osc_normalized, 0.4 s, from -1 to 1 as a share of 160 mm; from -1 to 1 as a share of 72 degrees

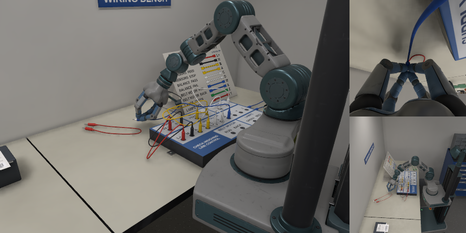R 599 -134 875, 45 36 -82, 1 91 41, 5, tips 0 -14 155, 13 0 155, 0 10 153, -9 0 153. Base. Camera -93 601 1317, 53 -75 -41, -82 -58 0

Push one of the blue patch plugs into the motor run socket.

[-0.007, 0.000, 0.058, 0.000, 0.000, 0.000, 1.00, 0.000, 0.000, 0.000, 0.000, 0.000, 0.000, 0.000, 0.000, 0.000, 0.000, 0.000, 0.000, 0.000, 0.000, 0.000]
